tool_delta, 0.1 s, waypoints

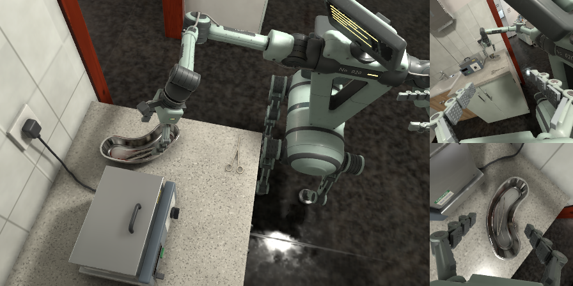R -137 819 485, -42 89 -16, -34 0 94, 107. L 578 699 524, -97 22 11, 16 23 96, 116. Camera 918, 6 87 50, 100 -7 0

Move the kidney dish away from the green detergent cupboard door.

R492501464500499498500 L500500500
